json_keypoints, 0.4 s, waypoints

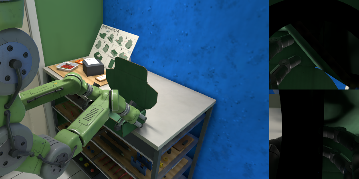R 609 -116 850, 68 -7 -73, 2 100 -7, 3, tips 18 -5 144, 18 15 141, -18 14 145, -18 -5 145. L 601 107 871, 77 -2 -64, -1 100 -4, 50, tips 18 28 147, 18 -38 147, -18 -29 147, -18 29 146. Base. Camera -6 -597 1459, 66 57 -49, 68 -73 6
{"right": {"points": [527.6, -108.4, 937.9, 608.6, -127.9, 850.8, 609.0, -104.6, 849.1], "thumb": [18.4, -4.6, 143.9], "index": [18.4, 14.7, 141.3], "middle": [-18.4, 13.7, 144.6], "ring": [-18.4, -5.3, 144.6]}, "left": {"points": [508.7, 109.3, 948.1, 600.6, 142.3, 870.0, 601.4, 72.2, 872.8], "thumb": [18.1, 28.2, 146.5], "index": [18.4, -37.9, 146.8], "middle": [-18.4, -29.3, 146.7], "ring": [-18.4, 28.8, 146.5]}, "base": [0.0, 0.0, 0.000]}

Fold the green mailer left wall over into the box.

{"right": {"points": [527.3, -108.9, 934.8, 607.5, -126.8, 846.8, 607.9, -106.9, 845.4], "thumb": [17.7, 9.4, 137.0], "index": [19.4, -5.3, 130.3], "middle": [-17.4, -12.0, 131.5], "ring": [-17.4, 22.7, 126.6]}, "left": {"points": [522.1, 112.4, 943.2, 603.1, 141.9, 854.2, 603.6, 80.4, 855.6], "thumb": [18.1, 19.9, 146.5], "index": [18.4, -37.0, 146.8], "middle": [-18.4, -21.2, 146.7], "ring": [-18.4, 20.8, 146.4]}, "base": [0.0, 0.1, 0.000]}
